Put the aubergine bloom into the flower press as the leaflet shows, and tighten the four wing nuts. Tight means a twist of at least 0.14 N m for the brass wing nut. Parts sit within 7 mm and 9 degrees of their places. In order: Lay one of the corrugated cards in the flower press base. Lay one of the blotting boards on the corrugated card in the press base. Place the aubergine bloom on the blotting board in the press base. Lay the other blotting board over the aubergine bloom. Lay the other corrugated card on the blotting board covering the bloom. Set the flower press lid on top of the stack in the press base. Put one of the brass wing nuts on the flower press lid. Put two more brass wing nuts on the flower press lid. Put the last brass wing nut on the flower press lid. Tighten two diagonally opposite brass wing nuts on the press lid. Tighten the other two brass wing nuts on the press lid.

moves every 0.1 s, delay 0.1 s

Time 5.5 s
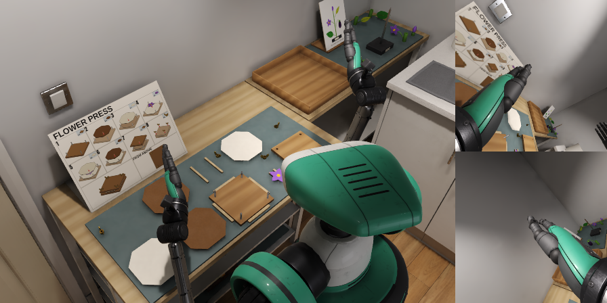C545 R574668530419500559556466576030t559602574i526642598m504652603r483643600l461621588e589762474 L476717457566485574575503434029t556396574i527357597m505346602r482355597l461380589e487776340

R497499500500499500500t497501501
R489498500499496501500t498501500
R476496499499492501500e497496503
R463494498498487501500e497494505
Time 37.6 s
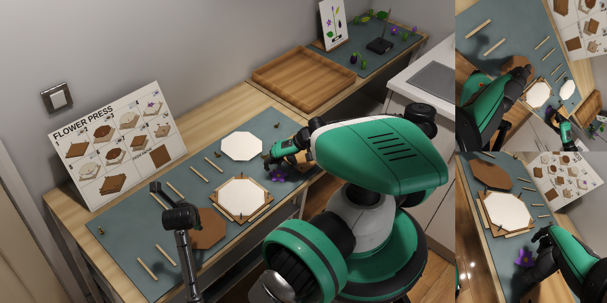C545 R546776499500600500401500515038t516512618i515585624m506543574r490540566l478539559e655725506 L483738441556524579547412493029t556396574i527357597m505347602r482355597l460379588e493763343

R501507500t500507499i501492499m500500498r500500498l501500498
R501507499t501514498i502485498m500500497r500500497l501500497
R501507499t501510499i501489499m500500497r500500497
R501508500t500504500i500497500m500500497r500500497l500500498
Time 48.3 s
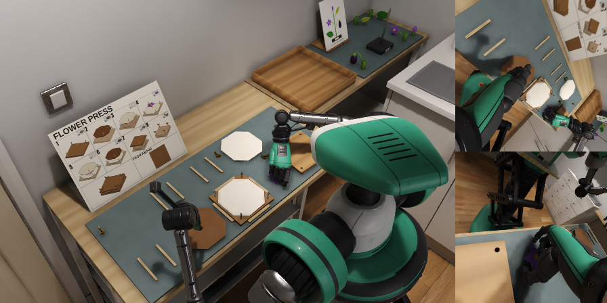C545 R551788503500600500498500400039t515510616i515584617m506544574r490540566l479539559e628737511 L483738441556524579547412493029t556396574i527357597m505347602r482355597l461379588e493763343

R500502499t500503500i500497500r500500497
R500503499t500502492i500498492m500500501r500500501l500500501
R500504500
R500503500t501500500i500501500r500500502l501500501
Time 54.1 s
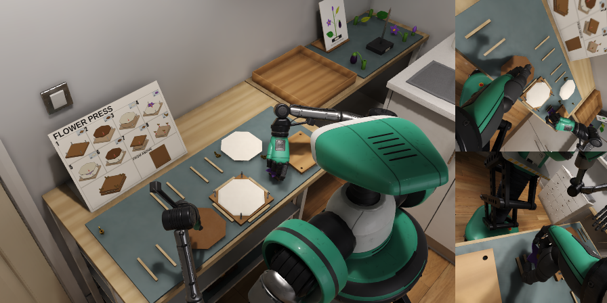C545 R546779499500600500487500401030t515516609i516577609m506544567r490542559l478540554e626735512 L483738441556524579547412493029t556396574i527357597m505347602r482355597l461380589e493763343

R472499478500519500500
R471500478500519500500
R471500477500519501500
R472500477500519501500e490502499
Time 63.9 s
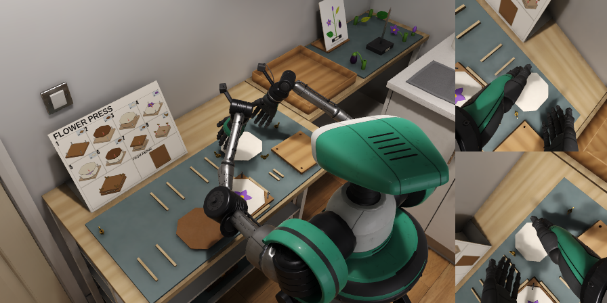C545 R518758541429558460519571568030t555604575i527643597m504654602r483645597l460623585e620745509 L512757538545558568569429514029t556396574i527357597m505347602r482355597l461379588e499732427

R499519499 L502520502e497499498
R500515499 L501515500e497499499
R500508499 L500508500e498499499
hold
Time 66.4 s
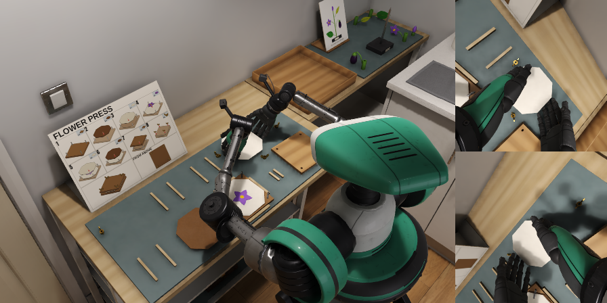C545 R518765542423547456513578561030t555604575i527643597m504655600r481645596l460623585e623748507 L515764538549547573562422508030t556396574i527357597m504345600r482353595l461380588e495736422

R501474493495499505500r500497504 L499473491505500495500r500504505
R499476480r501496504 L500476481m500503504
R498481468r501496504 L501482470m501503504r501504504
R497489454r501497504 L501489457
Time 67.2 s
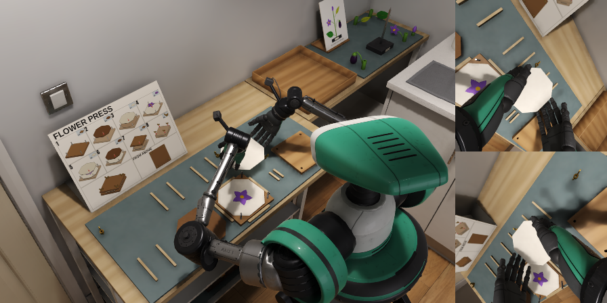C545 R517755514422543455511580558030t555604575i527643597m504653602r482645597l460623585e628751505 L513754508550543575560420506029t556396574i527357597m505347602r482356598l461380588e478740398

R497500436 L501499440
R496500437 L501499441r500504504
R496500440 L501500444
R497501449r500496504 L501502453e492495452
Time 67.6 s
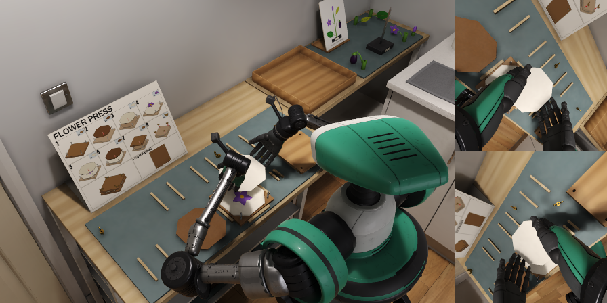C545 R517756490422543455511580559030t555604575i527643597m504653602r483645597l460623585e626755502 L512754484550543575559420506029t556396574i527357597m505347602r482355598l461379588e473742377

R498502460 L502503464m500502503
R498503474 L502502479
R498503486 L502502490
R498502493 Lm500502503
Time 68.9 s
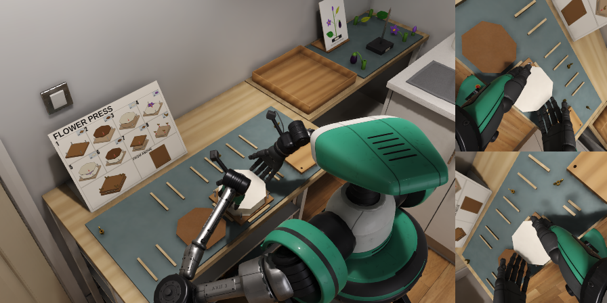C545 R516757479422543455510580559030t555604575i527644597m505653602r482646597l460622586e623758500 L512756473551543575559420506030t556396574i527357597m504346602r482355597l461379588e471740365

R498506496m500499502r500495505 L501506500501502499500l500501500
R498509496 L501509500
R498510496500500500500r500497504l500501499 L502510500500502500500m500502502l499497496
R497509496501500499500 L503509501499501501500m500503503l499496495
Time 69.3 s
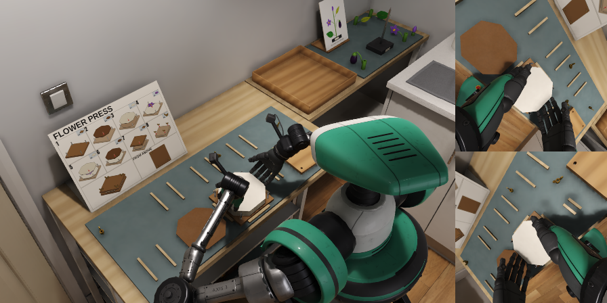C545 R516761478422544456511580559030t555604575i527644597m505654601r482645597l460622585e624759499 L512759472552544573560420505030t556396574i527357597m504346602r482355597l461381590e472741363

R497508497502500498500m499497503 L503508502498500503500m500502502
R497508497503500496500r501496504 L503508503497500504500m501503503
R497508497504500495500r501495504 L504508503496501505500m501504503
R497507497504500495500m500499501r501497503 L503507502496501505500
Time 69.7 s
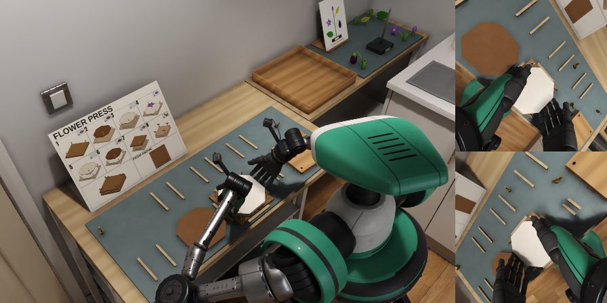C545 R515764477424551458516576563029t555604575i527644597m504652604r483643599l460623585e621759499 L512763473549550571565424509029t556396574i527357597m504348603r482356599l461380589e472742367

R498506498503500497500r500499501 L502505501497500504500
R500504500502500498500m500501499r500498502 L500503500498500502500m500503503
R502501501501500499500r500499500 L499501499r501501501
R503497502m500501498e503495504 L497497498r500499499
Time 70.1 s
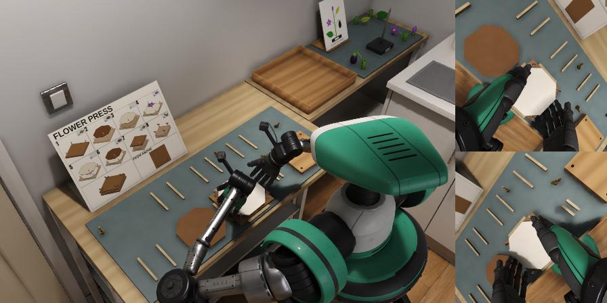C545 R515766477426555460519573565029t555604575i527644597m504653603r483642600l460623585e619759499 L512765473547555569567427511027t556396574i527357597m505351605r483358601l461380589e472742369

R504493503499500501500r500502498 L495493497501500499500m500499500r500497497
R505487504498499502500 L493487498502499498500m500497498
R506482505497499503500r500502499 L493482500502499497500m500496497
R505479505497499503500r500501499 L494479501503499497500m500497497
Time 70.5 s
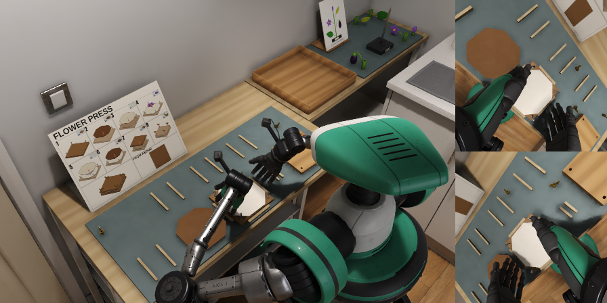C545 R517762479425552458517575564030t555604575i527644597m504653602r483644598l460623585e621757501 L510760472548552570565425510029t556396574i527357597m504348604r483355598l461380588e471741367

R504479504498499503500r500501499 L494480501503499497500
R502484502 L496484500
R501489500 L498489500
hold
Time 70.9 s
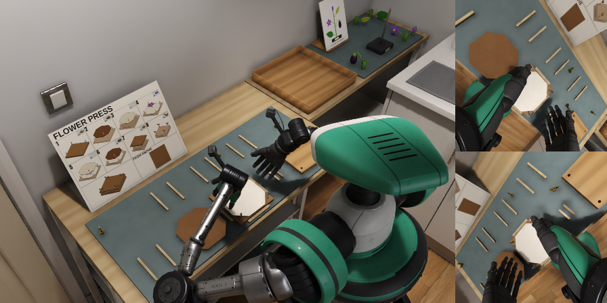C545 R518755479425549457514577563030t555604575i527644597m504653602r482645597l460623585e621755502 L509754472549549572563423509029t556396574i527357597m505346602r483355598l461380588e470739367

hold
hold
R502499502499500501500 L505499500499500499500
R504498503 L512499500497500498500
R506497506498500502500 L522499501494500496500
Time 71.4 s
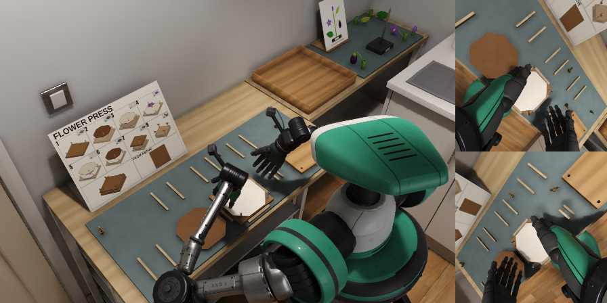C545 R518754480424549457514577562030t555604575i527644597m504653602r482645597l460623585e622755502 L510753472549549572563423510029t556396574i527357597m505346602r483355598l461379588e471739369

R508496508497500503500 L529500503492500495500e502501528
R510496510497500504500 L535500503491500493500
R511496510497500504500 L537500503491501493500
R511496510497500504500 L538500503490501493500
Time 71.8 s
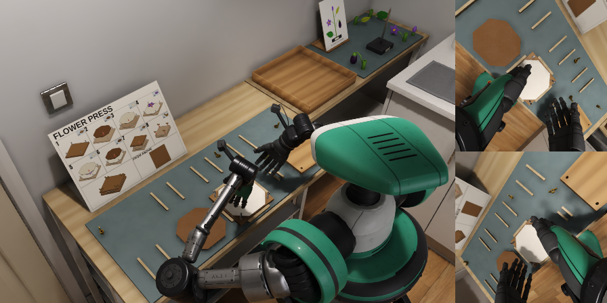C545 R522753483422544455511580559030t555604575i527644597m504653602r482645597l460623585e629755501 L522753473553552566556419519029t556396574i527357597m504346602r483355598l461379588e472740381

R510495509496500504500 L537501503490500493500
R509496508497500503500 L533504502491500494500
R508497507498500502500 L527507502493501495500e519522523
R505498505499500502500 L518512501496501496500e519526512
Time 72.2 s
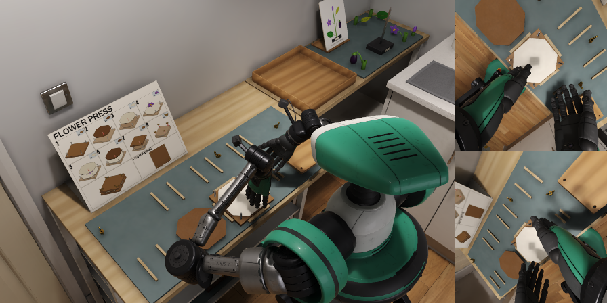C545 R526751487420538453507583555030t555604575i527644597m504653602r482645597l460623585e636754501 L536755474559556559549418529029t556396574i527357597m504346602r483355598l461379588e478744393

L510517500498500497500
L503518500
R500499499 L500516499
L499511499l500501500
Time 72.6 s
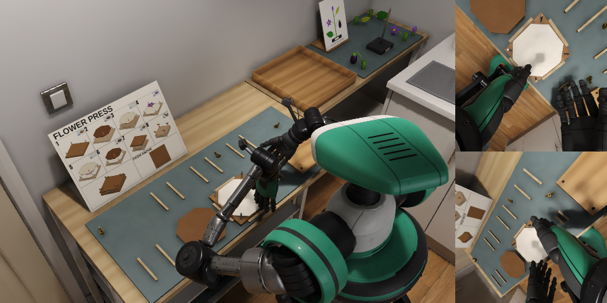C545 R526751488420536453506583555030t555604575i527644597m504653602r482645597l460623585e637754500 L540761474561555557546417531029t556396574i527357597m505346602r483355598l460379588e481750393

L499506500
L499503502l499497497
L498501502l499496495
R500500500 L498500503
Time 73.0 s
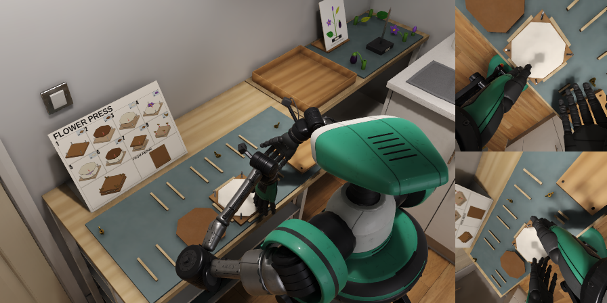C545 R527750488420536453506583555030t555604575i527644597m504653602r482645597l460623585e637754500 L540764475561555557546417531029t556396574i527357597m505346602r483355598l460380589e481751392

L497499503
L497499503
L498499502
hold
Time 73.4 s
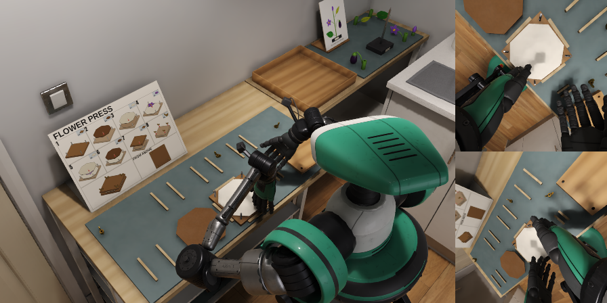C545 R526750488420536453506583555030t555604575i527644597m504653602r482645597l460623585e637754500 L538764476561555557546417531029t556396574i527357597m504346602r483355598l460380588e481750392

L501498499
L501495498
L502490498
L500483499
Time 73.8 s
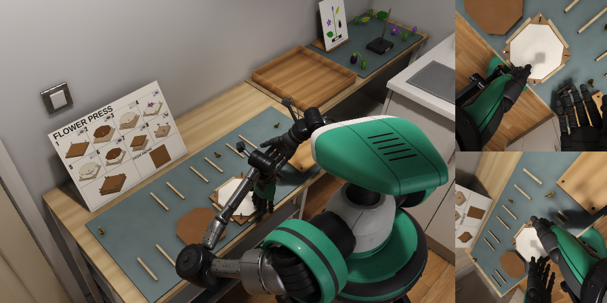C545 R526750488420536453506583555030t555604575i527644597m504653602r482645597l460623585e637754500 L539763475561555557546417531029t556396574i527357597m505346602r483355598l460380588e481750393

R499500499 L497479499501500501500
R497501497501500499500 L489481499503500503500
R494502494502500498500 L480486498505500504500
R491503491502500497500 L471491497507500505500
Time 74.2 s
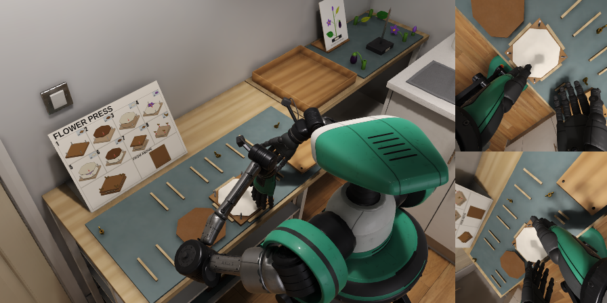C545 R526751487420537453506583556030t555604575i527644597m504653602r482645597l460623585e635755501 L536755475559556559549418529029t556396574i527357597m505346602r483355598l460380588e479747393

R489503490503500496500 L466496496509500506500
R488504489503500496500 L463499495510500508500
R489504490503500497500 L463500495510500508500
R489504490503500497500 L464500496510499507500
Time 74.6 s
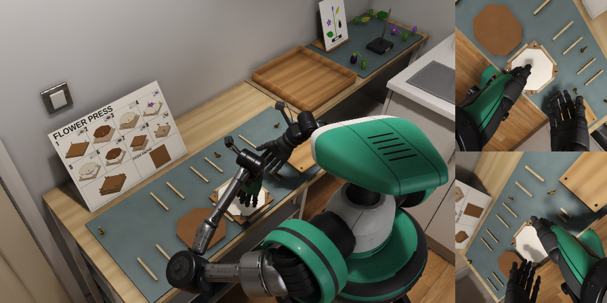C545 R521753483422543455510580559030t555604575i527644597m504653602r482645597l460623585e627755502 L522753474554553565556420519029t556396574i527357597m505346602r483355598l460380588e474745380

R490503490503500497500 L467500497509499506500
R492502492503500497500 L474500497507500505500
R495502495 L483499498505500504500
L493500499
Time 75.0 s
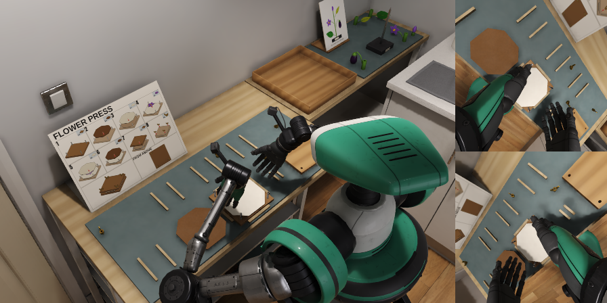C545 R518754480424548457513577562030t555604575i527644597m504653602r482645597l460623585e621756502 L510753472550549571563423510029t556396574i527357597m505346602r483355598l460379588e473744369

L498500500
hold
hold
hold
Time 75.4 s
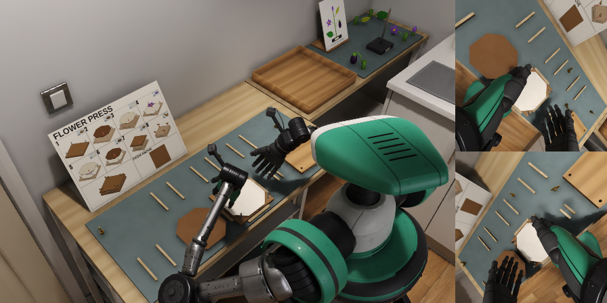C545 R518754479424548457513577562030t555604575i527644597m504653602r482645597l460623585e621756502 L508753472549549572564423509029t556396574i527357597m505346602r483355598l460379588e473744368

R496500496500500499500 L497500496e498495494
R490501491 L492501492
R481502482501500499500 L483502484499500501500
R472503473502500498500e462500496 L476503478498500502500
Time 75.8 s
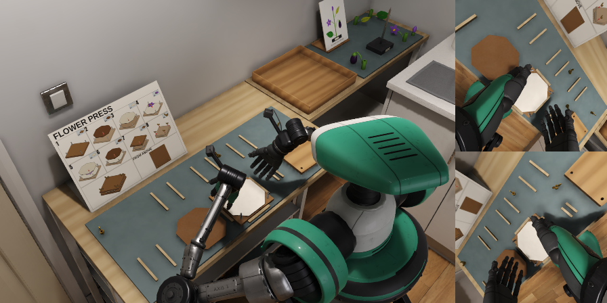C545 R514755476424549457514577562030t555604575i527644597m504653602r482645597l460623585e615756501 L505754469549550572564424509029t556396574i527357597m505346602r483355598l460379588e472742363

R464503466502500498500 L469503471498500502500
R460503462502500497500 L465504468498500502500
R458504460503500497500 L464505466497500502500l500501500
R459504461503500497500 L465505466497500503500
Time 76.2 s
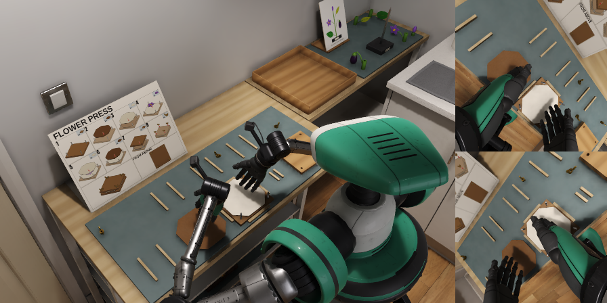C545 R498757462427554459517574565030t555604575i527644597m504653602r482645597l460623585e594756496 L492756457547553570566426512029t556396574i527357597m504346602r483355598l460380589e473734346

R462507464502500498500e456492479 L467507469497500503500l500497496
R467509469502500498500 L471510473
R476512477 L479513480499500501500l499496495
R485514485501500499500 L486514486499500501500
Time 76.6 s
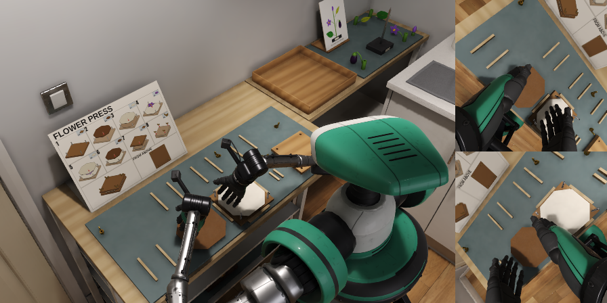C545 R485761449428557460519571568030t555604575i527643597m504653602r482645597l460623585e579753488 L480759446545556569568428514029t556396574i527357597m505346602r483355598l461379588e476723331

R493513493 L494512493
R498509499 L498509498
R500505500 L501505500
hold
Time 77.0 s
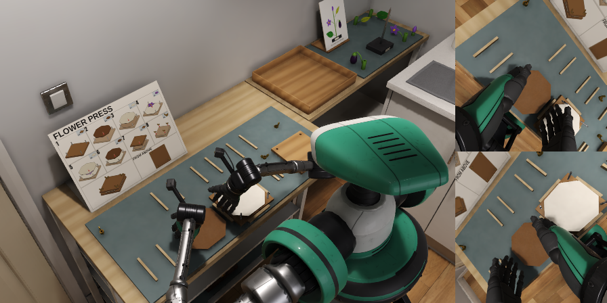C545 R483765447429558461520571568030t555604575i527644597m504653602r482645597l460623585e578754486 L478763444545557569569429514029t556396574i527357597m505346602r483355598l460380588e477721330

L500500500
L500500500
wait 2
R500501501 L499502500
R500504500 L497504499
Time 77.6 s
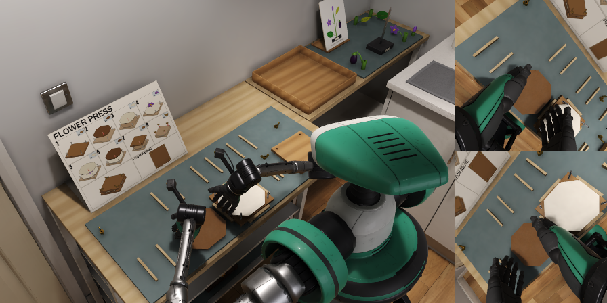C545 R483765447429558460520571568030t555604575i527644597m504653602r482645597l460623585e578754486 L478764444545557569569429514029t556396574i527357597m505346602r483355598l460380588e477721330

R499507500 L496507498
R499509500 L496509498500499500500
R499509500 L497510498
R499509500 L498508499
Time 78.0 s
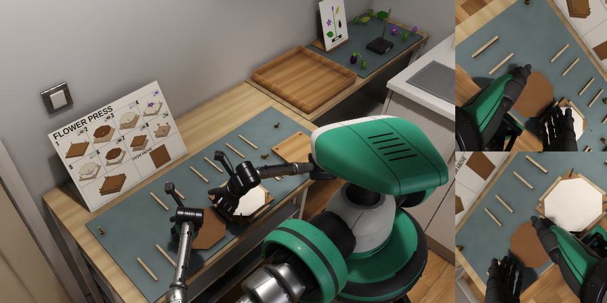C545 R482768447429558460520571568030t555604575i527644597m504653602r482645597l460623585e579756486 L476767444545557569569429515029t556396574i527357597m505346602r483355598l460379588e477721329

R499506500 L500506499
R499506499m500501500 L501504501
R497506499499499501500m500501500 L501503502
R496506498m499500501 L501502503
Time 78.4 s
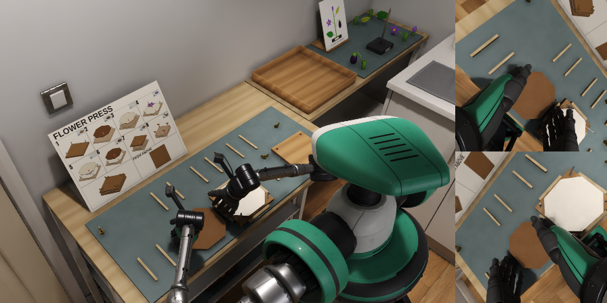C545 R482769446429559461520570569030t555604575i527644597m505654602r484646597l460623585e579756485 L477769443544557569569429515030t556396574i527357597m504346602r483355598l460379588e477722329

R495507498m499500500r498499501 L502503504
R494507498m499499501 L503503505
R494507497r497497503 L503503505
R494507497 L503503505r499501501
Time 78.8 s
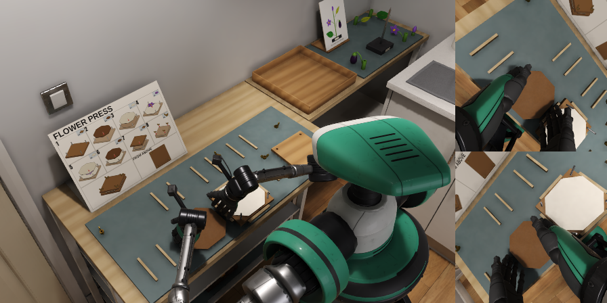C545 R481770445430560462521568570031t555604575i527644597m505656599r484648594l460623585e577755484 L478770444543558569570430516030t556396574i527357597m505345600r483354596l460379588e477724330

R494506497496499503500 L503502505m499502502r499502502
R494505497495499504500m498496504r497496505 L503501504502501497500m499503503r499503503
R496502499493499506500r496496505e510506504 L501499502504501495500r499503504
R498499501491499508500m498494506r496495506 L498496500505500493500m498503503r499503504l500501500
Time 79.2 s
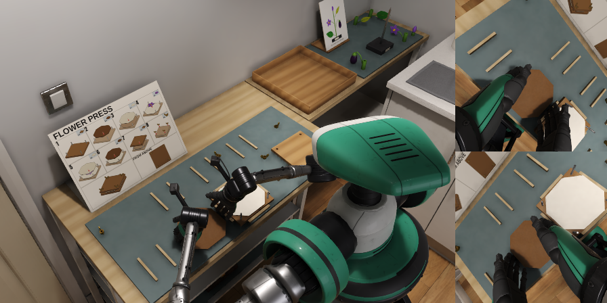C545 R481770445429560462521569569032t555604575i527644597m504657597r483649592l460623585e577755484 L479769445545557569569429514030t556396574i527357597m505346601r483354596l460379588e477724331

R500494503489499510500m499495506r496494508 L495491498507500492500
R503487504489499511500m500497504r500495506 L495486496508500491500m498503503l500497496
R505479503491499510500 L496479496508500492500m499503504l499496495
R506475504493499508500r502496504 L498475498506500494500m500501502
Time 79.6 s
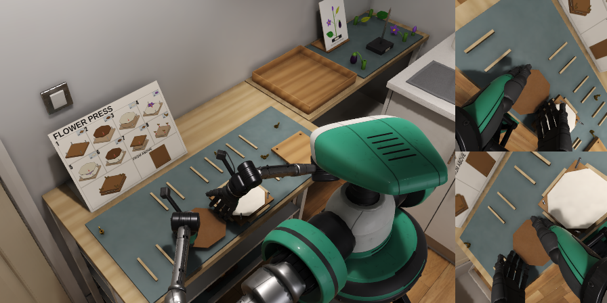C545 R481765446424547455512578561030t555604575i527643597m504653602r480645598l460623585e583758486 L477763444550546574561421508029t556396574i527357597m503348603r482355598l461380589e479716326

R509474508r502497503 L505475505504500496500m501501502r500501501
R515478514498500503500e512497513 L513479513m501501501
R524484523499500502500m500501499r502498503e522498518 L525486524m501501501l499497496
R532491531e534501520 L534491533e486543535
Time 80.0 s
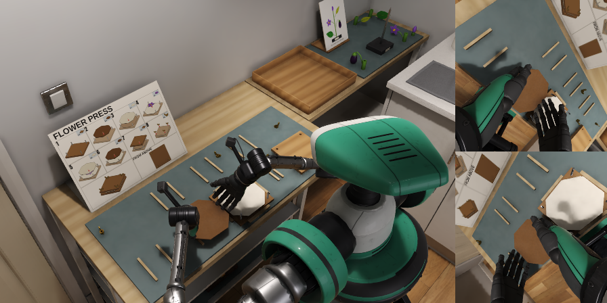C545 R487756452422542454509581558029t555604575i527643597m504652603r481645598l460623585e588757491 L481755448551542575559419505029t556396574i527357597m504347603r482355598l460380589e477720329

R539496537e544503520 L541495539l500497496
R543498540m500501499r502496504e551502519 L544497541
R543500539e554500517 L545500541r501501500
R541500537 L542500539l499497496
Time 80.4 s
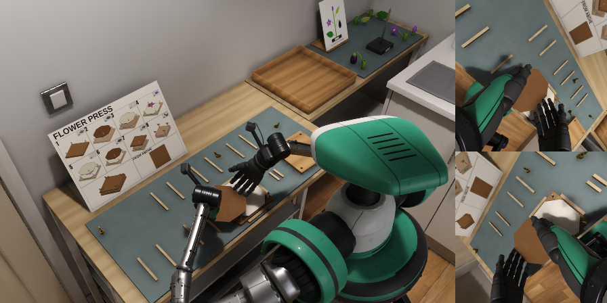C545 R504755467422541454509581558030t555604575i527643597m504654602r483645598l460623585e607758499 L498754464551542575558419505029t556396574i527357597m504347602r482355598l461379588e473737349

R534502531r501497502 L536502533501500500500m500501501l499498497
R526503524 L528503525r500502502l499498497
R516503514 L517504515l499498496
R508502507r500498502 L508503508
